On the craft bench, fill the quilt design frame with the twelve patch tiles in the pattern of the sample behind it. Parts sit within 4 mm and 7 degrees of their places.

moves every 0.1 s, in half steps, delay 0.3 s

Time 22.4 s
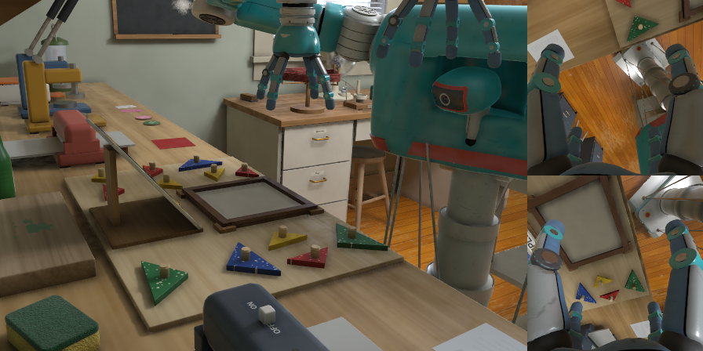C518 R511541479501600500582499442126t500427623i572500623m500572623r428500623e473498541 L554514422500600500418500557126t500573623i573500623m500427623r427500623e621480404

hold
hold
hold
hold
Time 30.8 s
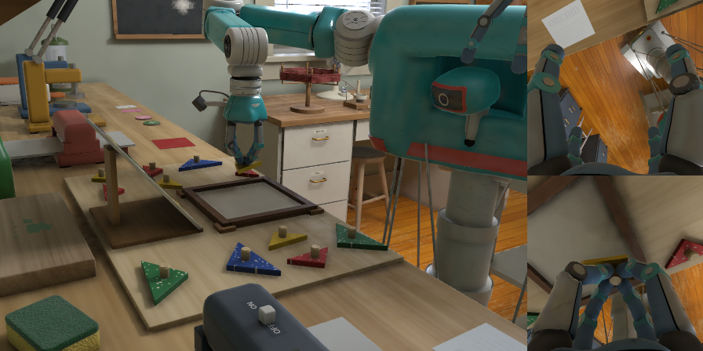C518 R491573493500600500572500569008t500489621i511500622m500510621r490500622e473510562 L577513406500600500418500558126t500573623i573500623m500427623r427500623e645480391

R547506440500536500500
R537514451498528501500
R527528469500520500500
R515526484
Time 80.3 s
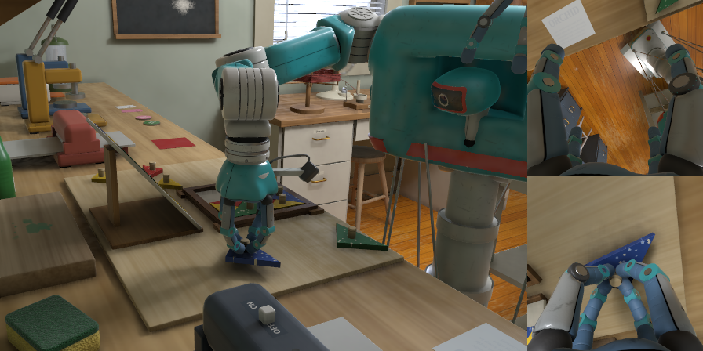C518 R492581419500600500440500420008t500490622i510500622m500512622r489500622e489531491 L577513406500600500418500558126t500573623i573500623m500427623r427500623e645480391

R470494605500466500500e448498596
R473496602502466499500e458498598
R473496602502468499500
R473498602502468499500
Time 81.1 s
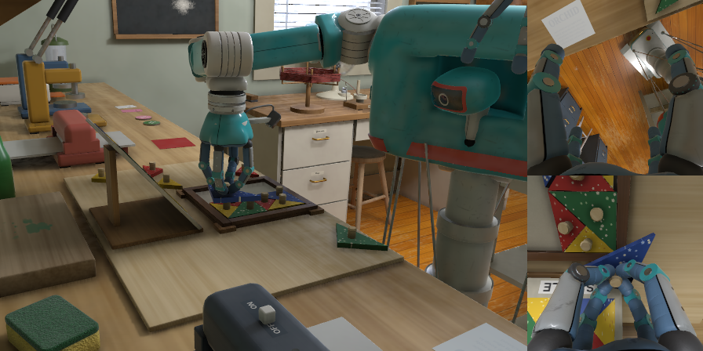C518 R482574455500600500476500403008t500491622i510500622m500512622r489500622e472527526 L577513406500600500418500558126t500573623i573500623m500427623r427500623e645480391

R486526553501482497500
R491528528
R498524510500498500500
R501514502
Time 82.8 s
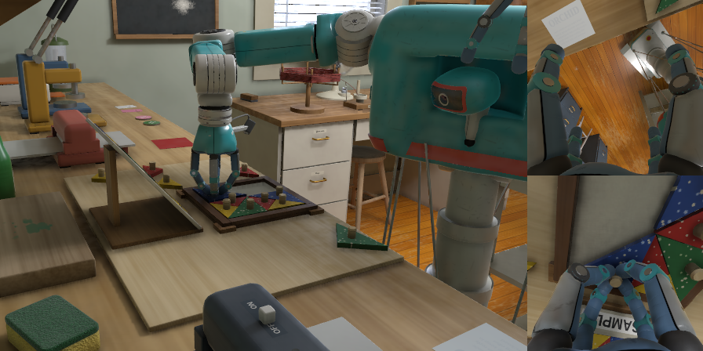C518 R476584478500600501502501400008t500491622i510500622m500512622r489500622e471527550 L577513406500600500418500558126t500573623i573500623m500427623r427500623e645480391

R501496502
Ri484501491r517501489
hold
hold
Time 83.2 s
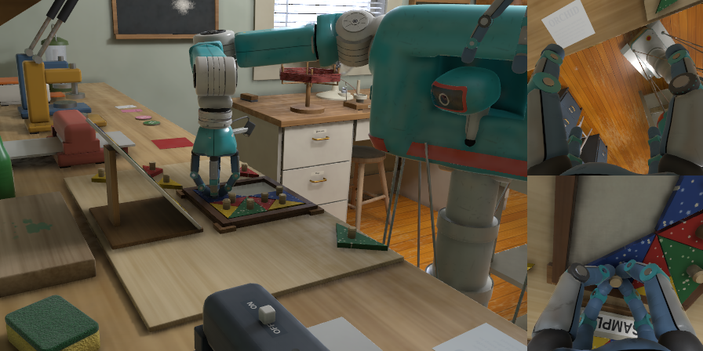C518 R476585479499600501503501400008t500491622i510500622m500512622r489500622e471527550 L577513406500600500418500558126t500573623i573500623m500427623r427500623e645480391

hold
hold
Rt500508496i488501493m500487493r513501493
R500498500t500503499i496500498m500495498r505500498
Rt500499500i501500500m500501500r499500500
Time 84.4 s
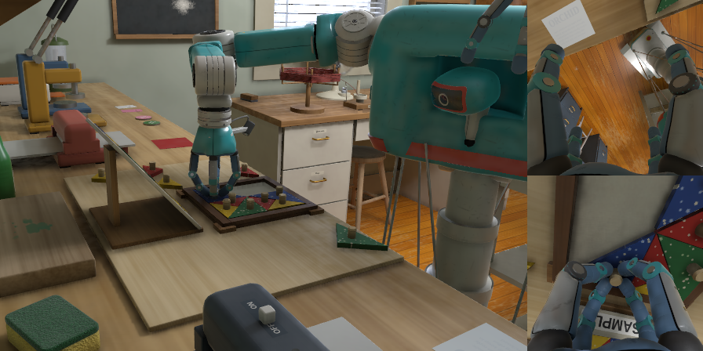C518 R476585478500600501502501400015t500487622i514500622m500515622r486500622e471527550 L577513406500600500418500558126t500573623i573500623m500427623r427500623e645480391

R457452521500504500500i503500501r496500501
R433462532500508500500t500498500i502500500
R417478540500510500500m500501500
R410488543500510500500i501500500
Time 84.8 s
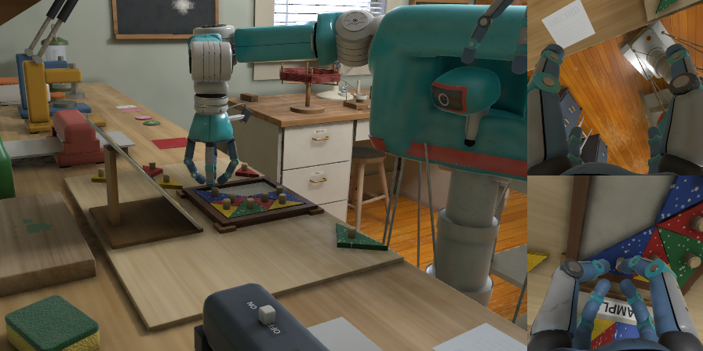C518 R473578480499600501501501400022t500482623i518500623m500518623r483500623e471524551 L577513406500600500418500558126t500573623i573500623m500427623r427500623e645480391

R409492541500510500500
R408494540500510500500
R407496542500510500500
R410498543498510501500
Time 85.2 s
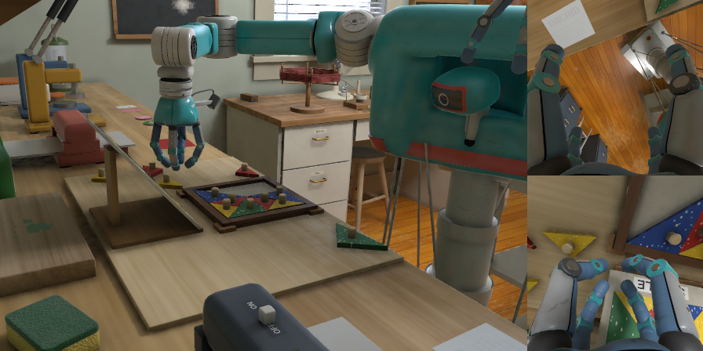C518 R455573488500600501495501400025t500481623i519500623m500519623r481500623e472519557 L577513406500600500418500558126t500573623i573500623m500427623r427500623e645480391

R409500541498510501500
R411502541500510500500
R414504539500510500500
R423506534499508503500
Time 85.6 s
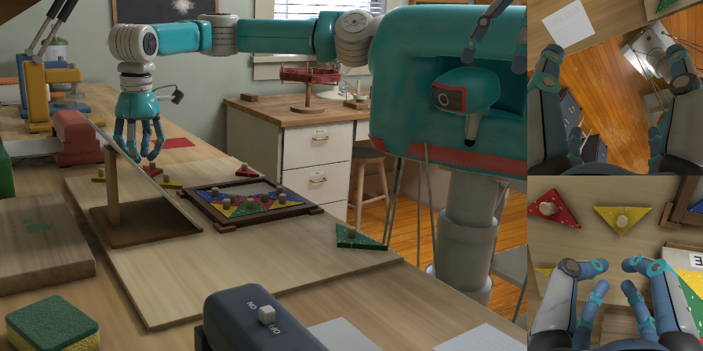C518 R435573497500600501487501401025t500481623i519500623m500519623r481500623e472518559 L577513406500600500418500558126t500573623i573500623m500427623r427500623e645480391

R438506528499506503500
R460510519501506502500
R480512510
R493508503
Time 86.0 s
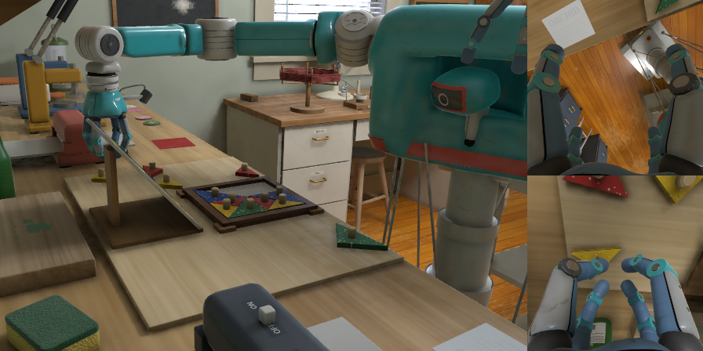C518 R418575505500600500481500402025t500481623i519500623m500519623r481500623e471520555 L577513406500600500418500558126t500573623i573500623m500427623r427500623e645480391

R499500503
hold
hold
R501508506
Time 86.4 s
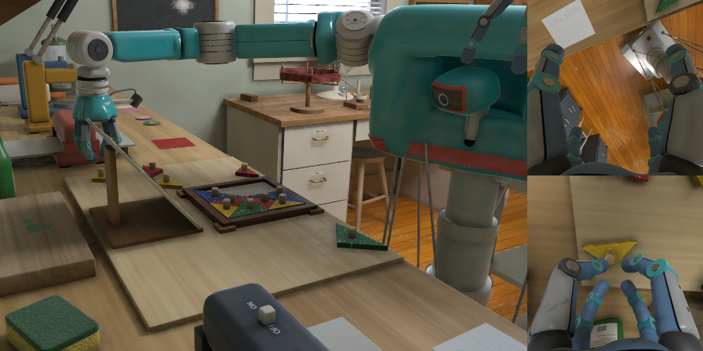C518 R414577507500600501479501402025t500481623i519500623m500519623r481500623e471522551 L577513406500600500418500558126t500573623i573500623m500427623r427500623e645480391

R500520509
R500530509
R501534506t500504500i496500500m500497500r505500500
R502528504i495500500m500496500
R503518501t500504500m500496500r506500499
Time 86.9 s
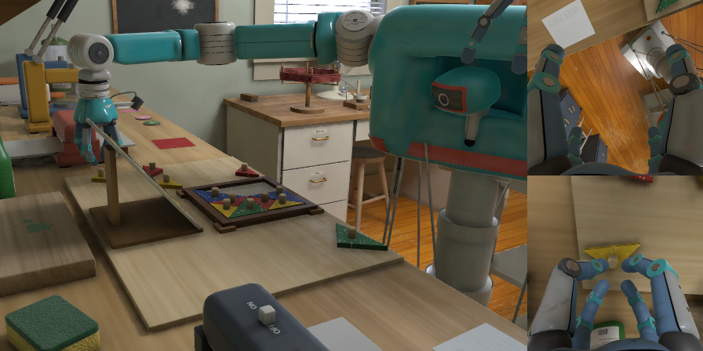C518 R414580508500600501479501402025t500481623i519500623m500519623r481500623e471523552 L577513406500600500418500558126t500573623i573500623m500427623r427500623e645480391

Rt500504500i495500500m500496500r505500499
Rt500504500i496500500m500496500r504500500
R500496500t500502500i496500499m500497499r504500499
R500494500t500506497i490500495m500490495r510500495
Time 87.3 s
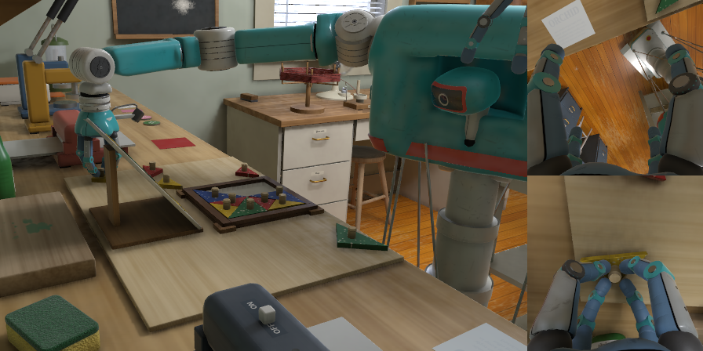C518 R414586509500600501479501402018t500485623i515500623m500516623r485500623e471525552 L577513406500600500418500558126t500573623i573500623m500427623r427500623e645480391

R501484502t500511494i484500490m500484491r517500490
R503466501t500512493i482500489m500483490r519500489e497476504
R514446498499492498500r518500489e500468513
R532436493499480498500
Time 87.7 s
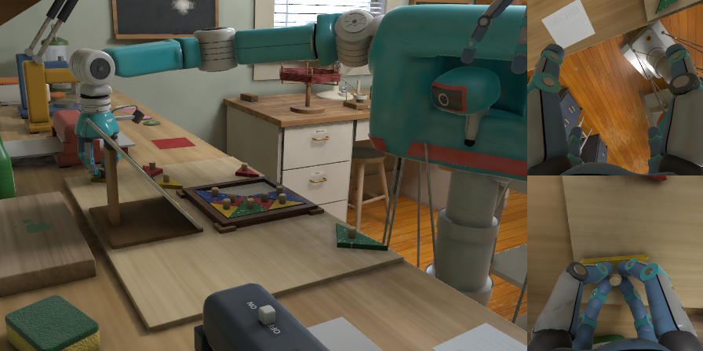C518 R414586509500600501479501402011t500488623i512500623m500512622r489500623e471526552 L577513406500600500418500558126t500573623i573500623m500427623r427500623e645480391

R563454483498460501500
R591476477498444501500
R604490472500436500500
R606494471502434499500
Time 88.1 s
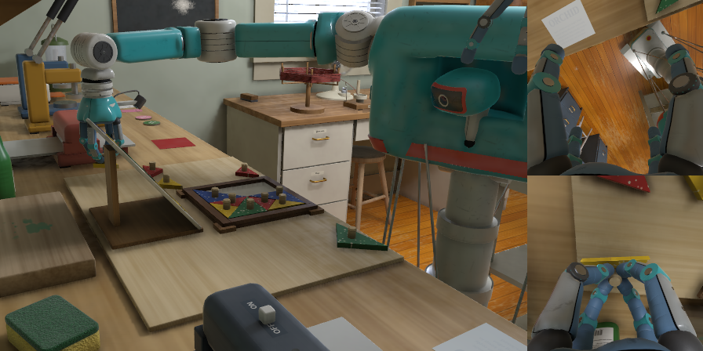C518 R417577508501600501485501401008t500489622i511500622m500510621r490500622e471520555 L577514406500600500418500558126t500573623i573500623m500427623r427500623e645480391

R605496470499434498500
R605498470499434498500
R604500472500434500500
R604500472500434500500
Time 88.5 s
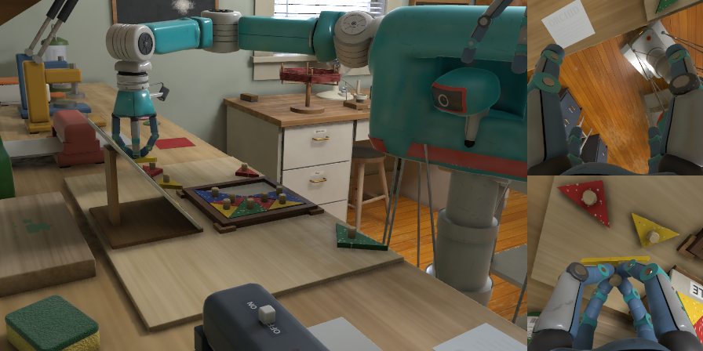C518 R437573501499600501530501405008t500489622i511500622m500510621r490500622e473516564 L577513406500600500418500558126t500573623i573500623m500427623r427500623e645480391

R603502470499436498500
R597504471499440498500
R576514477500452500500
R551526487500468500500
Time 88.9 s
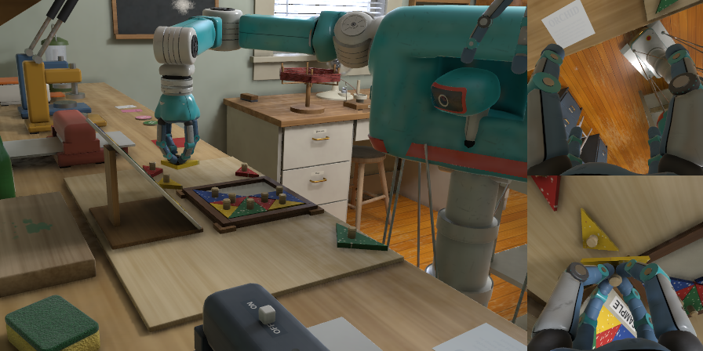C518 R459574495499600500571501430008t500489622i511500622m500510621r490500622e474515565 L577513406500600500418500558126t500573623i573500623m500427623r427500623e645480391

R526528494499484498500
R509524500
R503514501
hold
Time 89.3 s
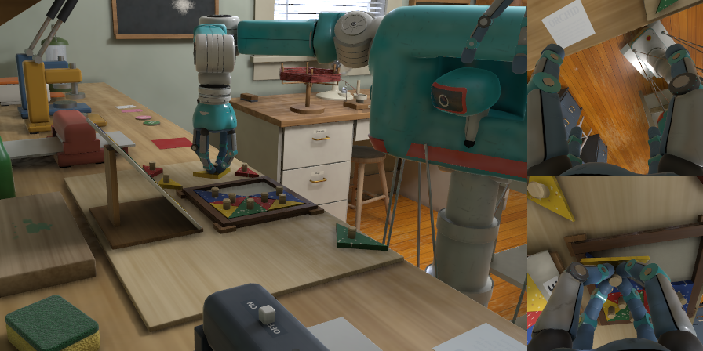C518 R476577489499600500592501460008t500489622i511500622m500510621r490500622e473520561 L577513406500600500418500558126t500573623i573500623m500427623r427500623e645480391

hold
hold
R501504502502492504500
R501514502501486506500
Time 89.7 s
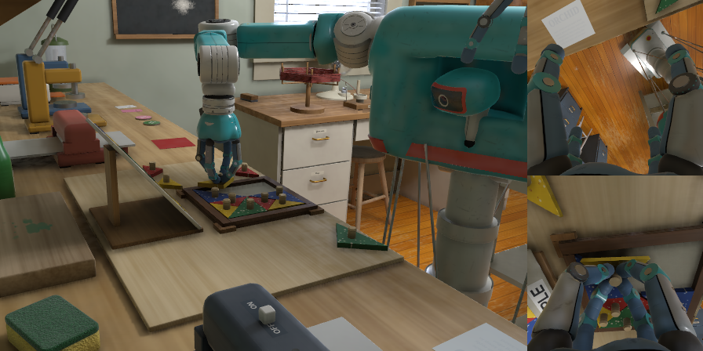C518 R477581489500600500592500462008t500489622i511500622m500510621r490500622e473522561 L577513406500600500418500558126t500573623i573500623m500427623r427500623e645480391

R501514502
R498510501
R494506501
R489502501t500508496i487499493m500489494r513499493
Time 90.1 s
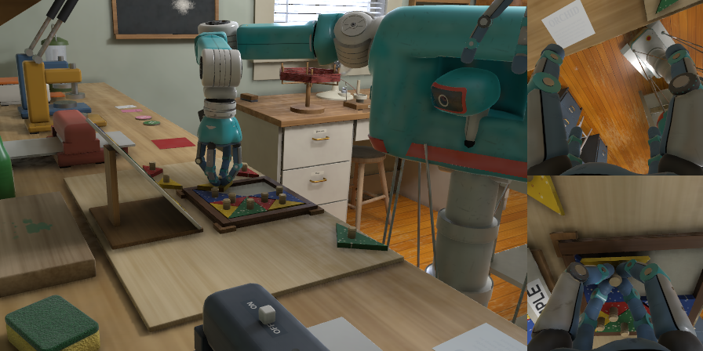C518 R477583489497600500595503467008t500489622i511500622m500510621r490500622e472522560 L577513406500600500418500558126t500573623i573500623m500427623r427500623e645480391

R491500500t500503499i495500498m500496498r505500498
R496498500t500499500i501500500m500501500r499500500
Rt500498500i502500500m500502500r498500500
R500496500t500497500i503500500m500503500r497500500
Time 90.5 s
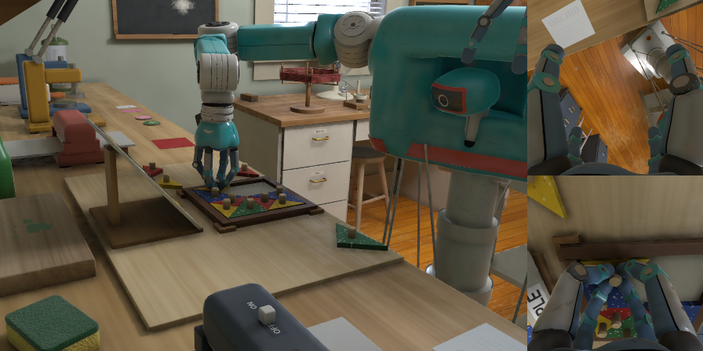C518 R475585489497600500595503468008t500489622i511500622m500510621r490500622e473523560 L577513406500600500418500558126t500573623i573500623m500427623r427500623e645480391

Rt500497500
R501492502
R501480502t500498500i502500500m500502500r497500500
R503466505500502500500t500496500i504500500m500504501r495500500e500476504
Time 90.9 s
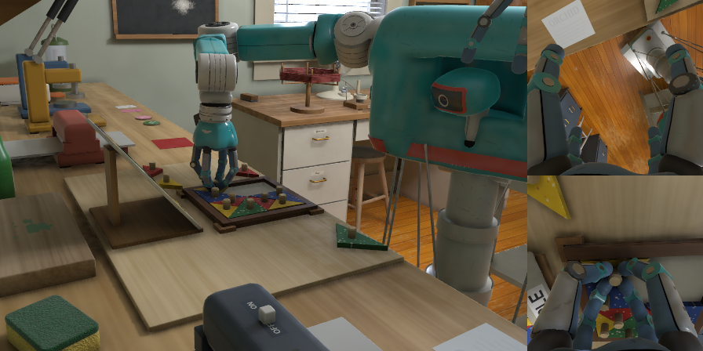C518 R475585489497600500595503467014t500486622i514500622m500513622r487500623e473523560 L577513406500600500418500558126t500573623i573500623m500427623r427500623e645480391

R509452524500514500500i504500500m500505501
R518446547500532500500
R528460573499550498500i502500501r498500501
R534478590499562498500t500499501
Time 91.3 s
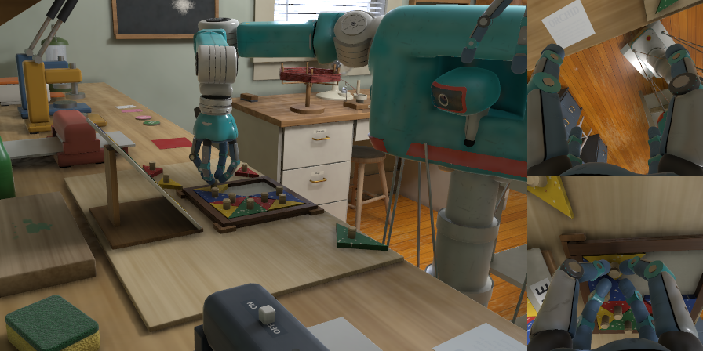C518 R475580489497600500594503466020t500483623i516500622m500516622r484500623e473521561 L577513406500600500418500558126t500573623i573500623m500427623r427500623e645480391

R538492597499568498500
R539500595499566498500
R533506582501558497500
R525510566501548497500
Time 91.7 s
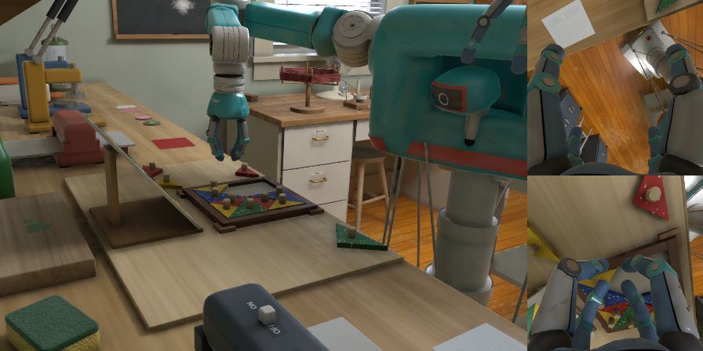C518 R481573505498600500574502433025t500481623i519500623m500519623r481500623e478507574 L577513406500600500418500558126t500573623i573500623m500427623r427500623e645480391

R516514543499532498500
R509514524499516498500
R504508509
hold
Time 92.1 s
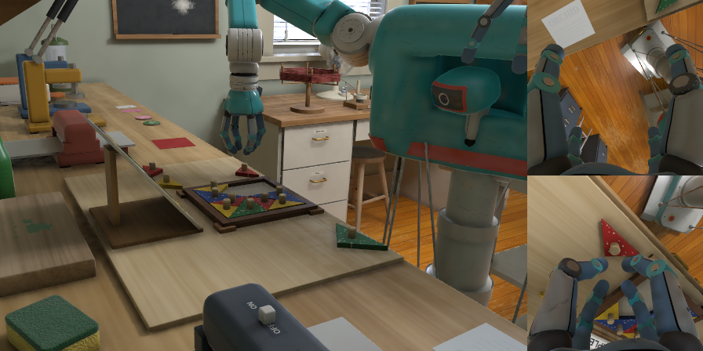C518 R488575521499600500542501409026t500480623i519500623m500519623r481500623e490486583 L577513406500600500418500558126t500573623i573500623m500427623r427500623e645480391

R500498500500500500500
hold
R501500502
R499510503
R498520501
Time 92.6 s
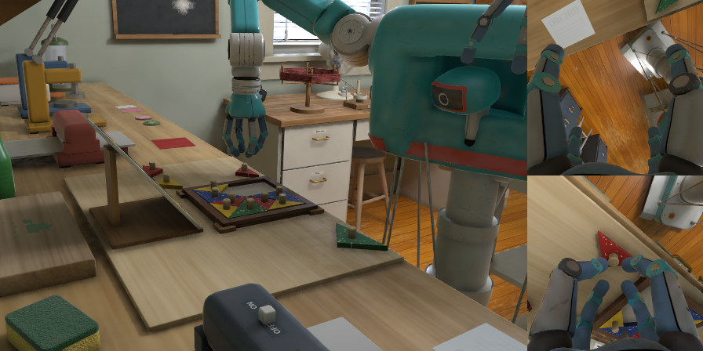C518 R489577523500600500538500408026t500480624i519500623m500519623r481500623e491484584 L577513406500600500418500558126t500573623i573500623m500427623r427500623e645480391

R498528501
R498532501t500505500i495500500m500497501r505500500
R501528502t500506500i494500500m500496501r506500500
R501516502t500506499m500495500
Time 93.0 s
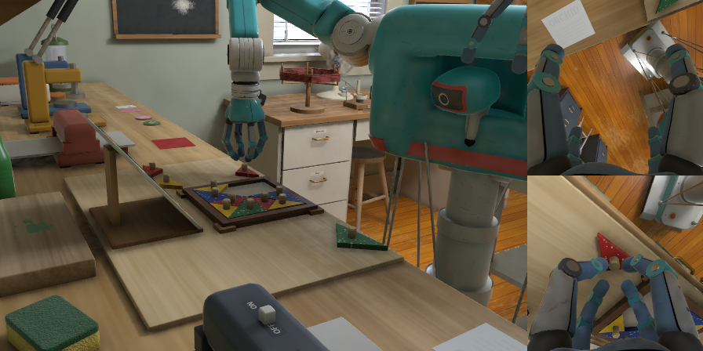C518 R488580523500600500539500408026t500480624i519500623m500519623r481500623e490486584 L577513406500600500418500558126t500573623i573500623m500427623r427500623e645480391

R500506500t500505499i495500499m500494499r505500499
Rt500503499i495500498m500495498r505500498
Rt500507497i489500495m500489495r511500495
R501494502t500501500i497500499m500498499r503500499
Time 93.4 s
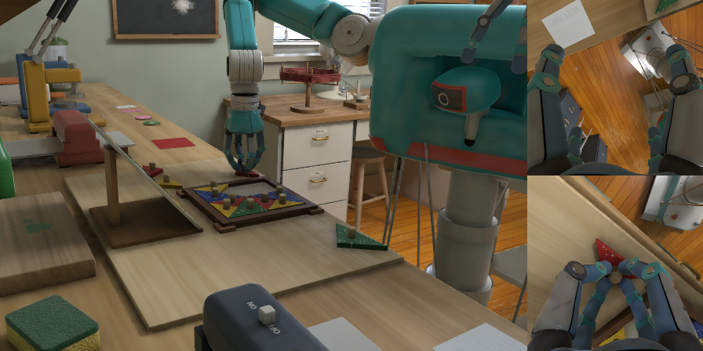C518 R488586523500600500539500408016t500486623i514500624m500515623r486500624e487491583 L577513406500600500418500558126t500573623i573500623m500427623r427500623e645480391

R501484502t500505497i491500495m500492496r509500495
R500470500t500510494i484500491m500485492r516500491
R501450493t500512493i481500489m500483490r518500489
R499438480i482500489
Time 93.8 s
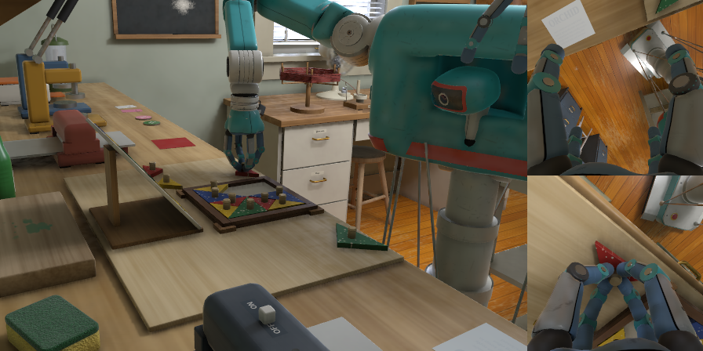C518 R488585523500600500538500408010t500488623i512500623m500512622r489500623e487491583 L577513406500600500418500558126t500573623i573500623m500427623r427500623e645480391

R494452450
R490474418
R486490402
R486496400e439620423
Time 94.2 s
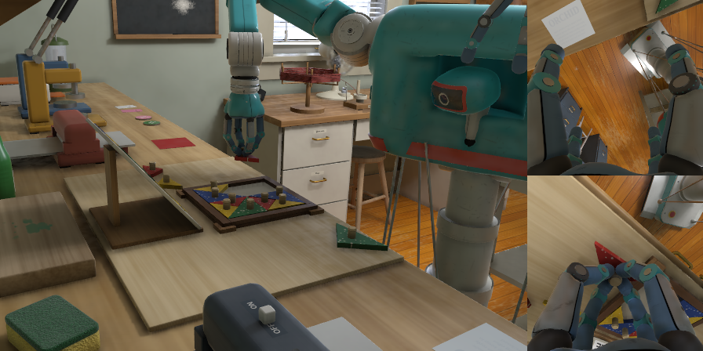C518 R488575520500600500538500408008t500490622i510500622m500511622r490500622e490486583 L577513406500600500418500558126t500573623i573500623m500427623r427500623e645480391

R487500404501500502500e452598410
R491506411e467576412
R493520435
R496530460
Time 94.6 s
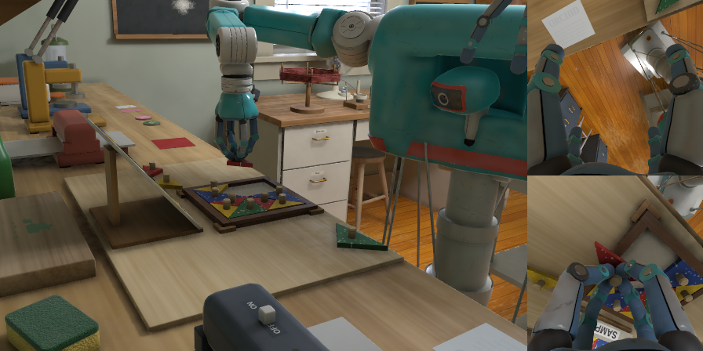C518 R484573499500600500538500408008t500490622i510500622m500511622r490500622e477509573 L577513406500600500418500558126t500573623i573500623m500427623r427500623e645480391

R499530483
R500520496
R501510502
hold
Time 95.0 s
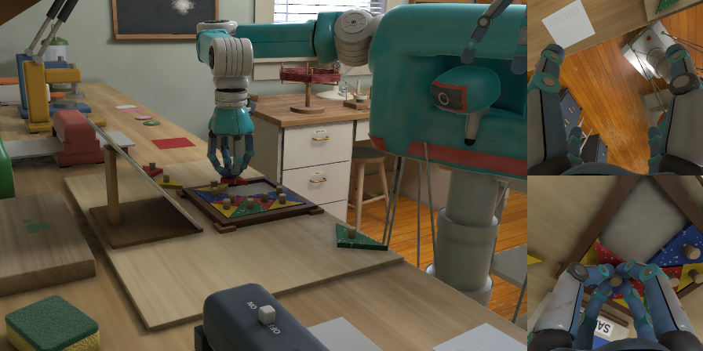C518 R483579487500600501538501408008t500490622i510500622m500511622r490500622e472522558 L577513406500600500418500558126t500573623i573500623m500427623r427500623e645480391

hold
hold
R501500502
R501504502502504499500
R501508502
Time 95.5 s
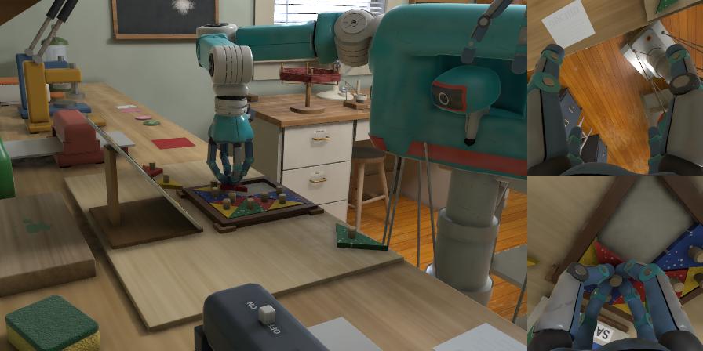C518 R483581486500600501538500408008t500490622i510500622m500511622r490500622e472524558 L577513406500600500418500558126t500573623i573500623m500427623r427500623e645480390

R501508502
R501510502
R501508502
R501508502
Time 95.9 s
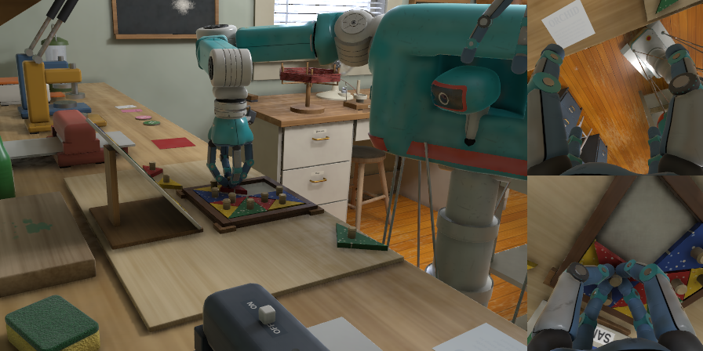C518 R483583487500600501536501407008t500490622i510500622m500511622r490500622e472525557 L577513406500600500418500558126t500573623i573500623m500427623r427500623e645480390

R500506500
R500506500
R501498502
R501496502
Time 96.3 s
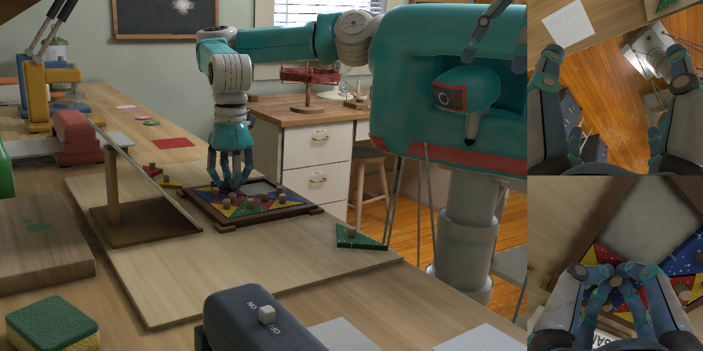C518 R483585487500600501536501407008t500490622i510500622m500511622r490500622e472526557 L577513406500600500418500558126t500573623i573500623m500427623r427500623e645480390

hold
hold
hold
hold
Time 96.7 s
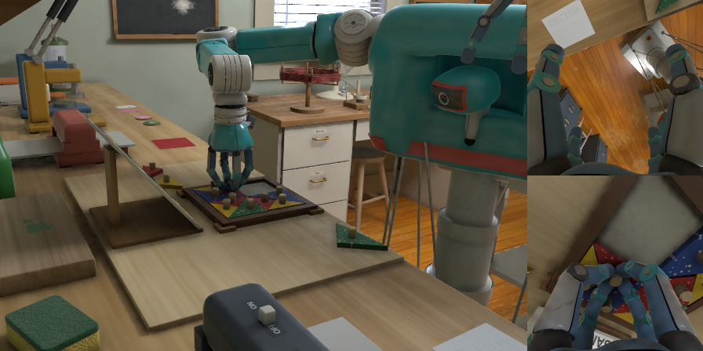C518 R483585487500600501536501407008t500490622i510500622m500511622r490500622e472526557 L577513406500600500418500558126t500573623i573500623m500427623r427500623e645480390

hold
R498498501499502498500t500508496i487500493m500488494r513500493
Rt500503499i495500498m500496498r505500498
R498498501500500500500t500499500i501500500m500501500r499500500
Rt500498500i502500500m500502500r498500500
R501496502t500497500i503500500m500503500r497500500
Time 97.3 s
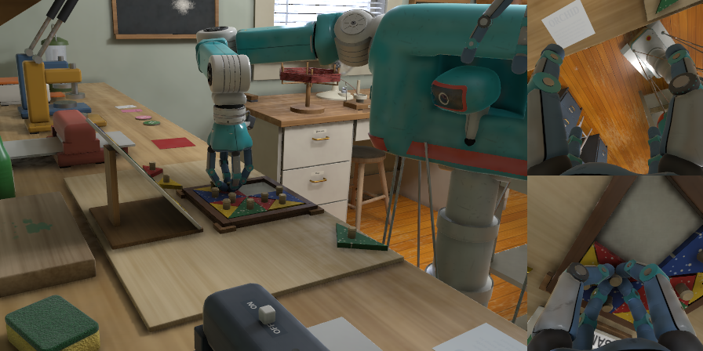C518 R482585486501600501536501407008t500489622i511500622m500511622r490500622e472526557 L577513406500600500418500558126t500573623i573500623m500427623r427500623e645480390

Rt500497500r497500500
R501492502
R501480502t500498500i503500500m500502500r497500500
R504466498t500496500i505500500m500504500r496500500
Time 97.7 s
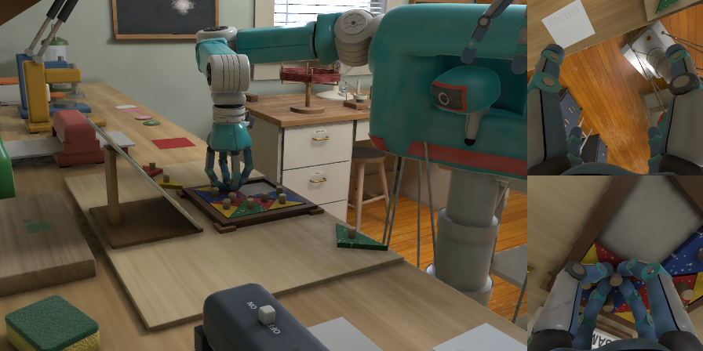C518 R482585487501600501536501407014t500487622i513500623m500514622r487500622e472526557 L577513406500600500418500558126t500573623i573500623m500427623r427500623e645480390

R519456484500504500500t500496501m500504501r496500501
R538452468500508500500
R558464450500510500500m500502501
R571478439499512503500t500499500r499500500
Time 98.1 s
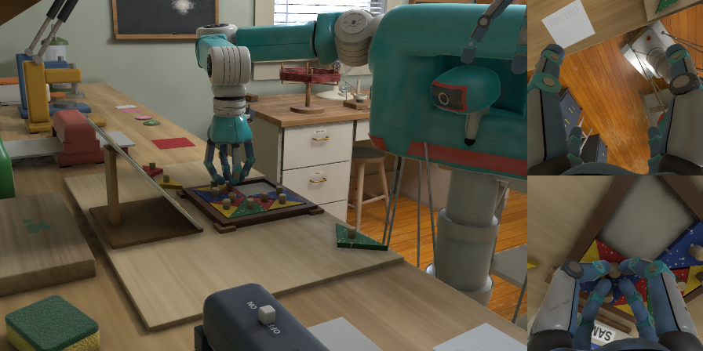C518 R483580486501600501536501407020t500483622i517500623m500516622r484500622e472524557 L577513406500600500418500558126t500573623i573500623m500427623r427500623e645480390

R577488434499514503500m500501500r499500500
R577490434500514500500
R577492434500514500500
R576496432498514501500e521498399
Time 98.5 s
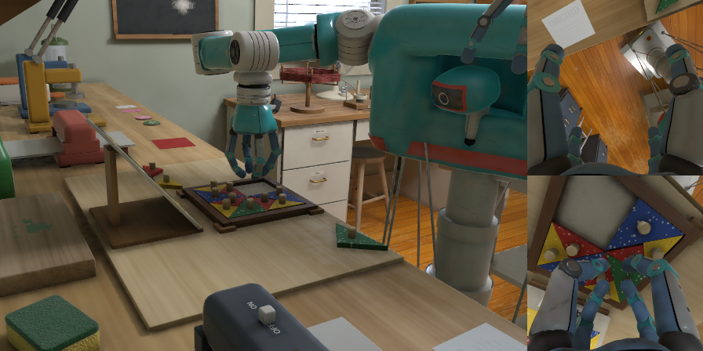C518 R495574474500600501528501404024t500481623i519500623m500519623r481500623e471527544 L577513406500600500418500558126t500573623i573500623m500427623r427500623e645480390

R577498434498514501500e522490407
R577500434498514501500
R578502436499512498500
R574504438499512498500
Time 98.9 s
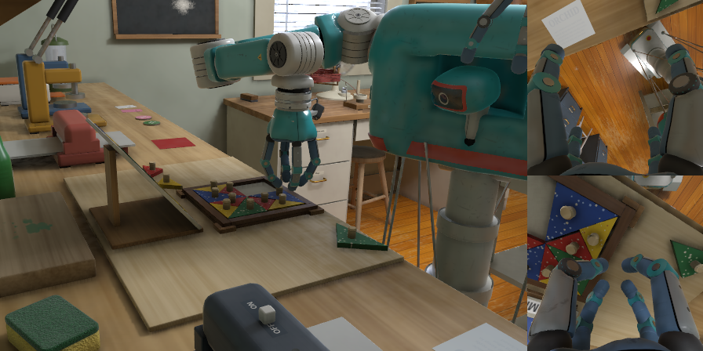C518 R512573459500600501517501402025t500481623i519500623m500519623r481500623e474530522 L577513406500600500418500558126t500573623i573500623m500427623r427500623e645480391

R563506446498512501500
R552508455498510501500
R535510472
R520512486
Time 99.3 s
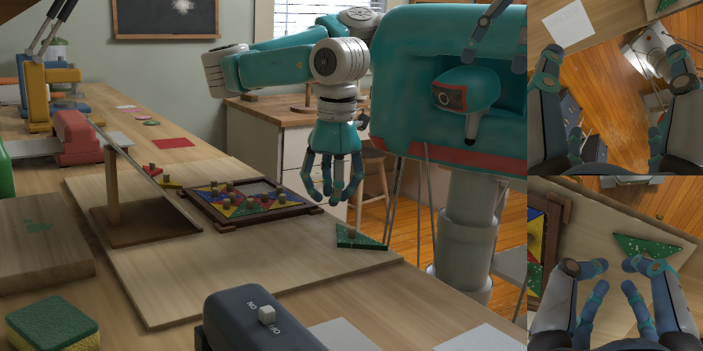C518 R528574445501600501508500400025t500481623i519500623m500519623r481500623e482532503 L577513406500600500418500558126t500573623i573500623m500427623r427500623e645480391

R507508497498502501500
hold
R501496502500500500500
hold
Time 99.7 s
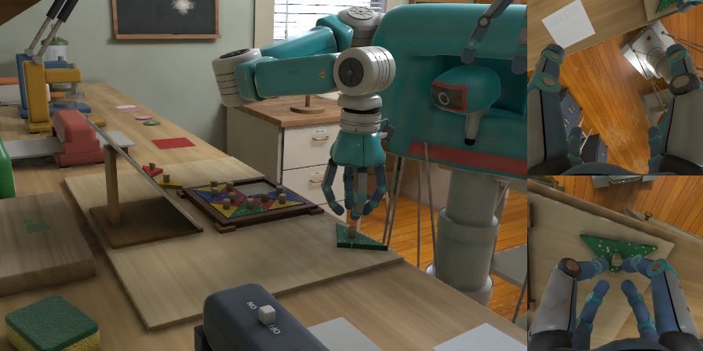C518 R534577440500600500504500400025t500481623i519500623m500519623r481500623e488533494 L577513406500600500418500558126t500573623i573500623m500427623r427500623e645480391

R501498502
R502508499
R502520499
R502530499
R502536499t500504500i497500500m500496500r504500500
